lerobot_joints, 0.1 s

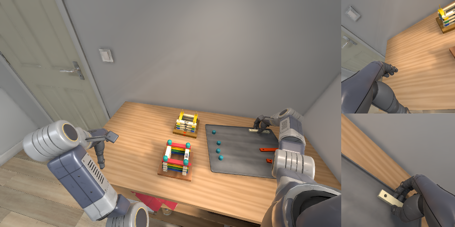R joints 56 67 -18 19 39 -54 -39, 532 -692 23, 0 0 -100, 94 -34 0, 13, tips 15 33 124, 24 60 125, 6 61 125, -10 41 59, -21 40 54. L joints -39 45 36 120 -25 -115 -23, 456 143 203, 0 0 -100, -99 12 0, 96, tips 15 12 123, 21 -106 124, 4 -106 125, -13 -107 122, -28 -104 102. Torso joints 535. Base. Camera 116 -23 626, 75 -19 -64, -24 -97 0
{"right_j1.pos": 56.5, "right_j2.pos": 66.7, "right_j3.pos": -18.0, "right_j4.pos": 19.2, "right_j5.pos": 38.6, "right_j6.pos": -54.1, "right_j7.pos": -38.6, "right_grip.pos": 13, "right_thumb_x.pos": 14.7, "right_thumb_y.pos": 32.9, "right_thumb_z.pos": 124.0, "right_index_x.pos": 23.6, "right_index_y.pos": 60.5, "right_index_z.pos": 125.1, "right_middle_x.pos": 6.0, "right_middle_y.pos": 60.8, "right_middle_z.pos": 125.0, "right_ring_x.pos": -9.9, "right_ring_y.pos": 40.5, "right_ring_z.pos": 59.3, "right_little_x.pos": -21.4, "right_little_y.pos": 39.9, "right_little_z.pos": 53.8, "left_j1.pos": -39.3, "left_j2.pos": 44.9, "left_j3.pos": 36.3, "left_j4.pos": 119.6, "left_j5.pos": -25.1, "left_j6.pos": -115.5, "left_j7.pos": -23.3, "left_grip.pos": 100, "left_thumb_x.pos": 15.1, "left_thumb_y.pos": 12.0, "left_thumb_z.pos": 123.1, "left_index_x.pos": 21.1, "left_index_y.pos": -105.7, "left_index_z.pos": 124.2, "left_middle_x.pos": 4.0, "left_middle_y.pos": -106.2, "left_middle_z.pos": 125.3, "left_ring_x.pos": -12.5, "left_ring_y.pos": -106.9, "left_ring_z.pos": 121.5, "left_little_x.pos": -28.1, "left_little_y.pos": -104.4, "left_little_z.pos": 102.2, "t1.pos": 534.7, "forward.pos": 0.0, "left.pos": 0.0, "turn_left.pos": 0.0}

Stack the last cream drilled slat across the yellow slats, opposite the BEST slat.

{"right_j1.pos": 56.9, "right_j2.pos": 65.6, "right_j3.pos": -19.2, "right_j4.pos": 27.4, "right_j5.pos": 36.3, "right_j6.pos": -59.4, "right_j7.pos": -32.6, "right_grip.pos": 1, "right_thumb_x.pos": 17.0, "right_thumb_y.pos": 52.2, "right_thumb_z.pos": 117.3, "right_index_x.pos": 22.0, "right_index_y.pos": 51.3, "right_index_z.pos": 122.2, "right_middle_x.pos": 5.6, "right_middle_y.pos": 51.9, "right_middle_z.pos": 121.1, "right_ring_x.pos": -9.9, "right_ring_y.pos": 41.5, "right_ring_z.pos": 56.3, "right_little_x.pos": -21.4, "right_little_y.pos": 40.9, "right_little_z.pos": 51.8, "left_j1.pos": -39.2, "left_j2.pos": 44.9, "left_j3.pos": 36.4, "left_j4.pos": 119.7, "left_j5.pos": -25.0, "left_j6.pos": -115.5, "left_j7.pos": -23.4, "left_grip.pos": 100, "left_thumb_x.pos": 15.1, "left_thumb_y.pos": 12.0, "left_thumb_z.pos": 123.1, "left_index_x.pos": 21.1, "left_index_y.pos": -105.7, "left_index_z.pos": 124.2, "left_middle_x.pos": 4.0, "left_middle_y.pos": -106.2, "left_middle_z.pos": 125.3, "left_ring_x.pos": -12.5, "left_ring_y.pos": -106.9, "left_ring_z.pos": 121.5, "left_little_x.pos": -28.1, "left_little_y.pos": -104.4, "left_little_z.pos": 102.2, "t1.pos": 534.8, "forward.pos": -0.1, "left.pos": -0.2, "turn_left.pos": 0.0}
